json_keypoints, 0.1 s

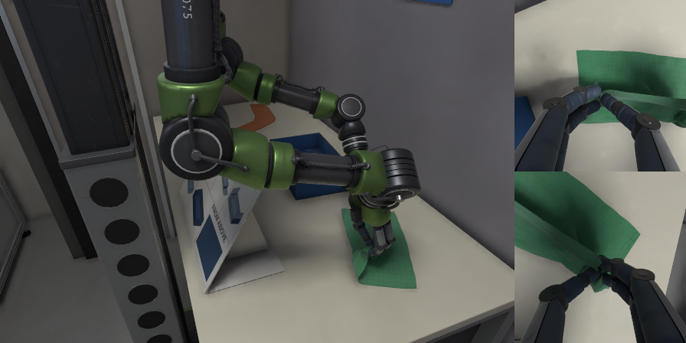R 394 -218 74, 20 -9 -98, 20 -97 13, 0, tips 0 -8 145, 12 3 146, -12 4 146. L 476 -70 83, 29 -15 -94, -45 -89 0, 0, tips 0 9 146, 12 -8 147, -12 -6 147. Base. Camera 0 -667 625, 23 81 -53, 95 -30 -4
{"right": {"points": [369.8, -208.1, 190.7, 392.1, -208.7, 72.3, 396.1, -228.1, 74.9], "thumb": [0.0, -8.1, 144.5], "index": [11.5, 3.3, 145.7], "middle": [-11.5, 3.5, 146.0]}, "left": {"points": [441.3, -51.6, 195.8, 471.9, -78.7, 82.6, 481.0, -60.9, 82.5], "thumb": [0.0, 9.1, 146.0], "index": [11.5, -7.5, 147.0], "middle": [-11.5, -6.2, 146.7]}, "base": [0.0, 0.0, 0.000]}

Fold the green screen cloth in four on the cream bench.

{"right": {"points": [390.2, -217.5, 182.5, 409.4, -216.8, 63.6, 413.4, -236.3, 65.8], "thumb": [0.0, 4.8, 138.7], "index": [11.5, -6.0, 141.3], "middle": [-11.5, -6.7, 141.0]}, "left": {"points": [460.9, -60.5, 183.2, 490.9, -87.3, 69.7, 500.2, -69.0, 69.7], "thumb": [0.0, -7.8, 138.1], "index": [11.5, 5.6, 141.1], "middle": [-11.5, 5.3, 141.8]}, "base": [0.0, -0.1, 0.000]}
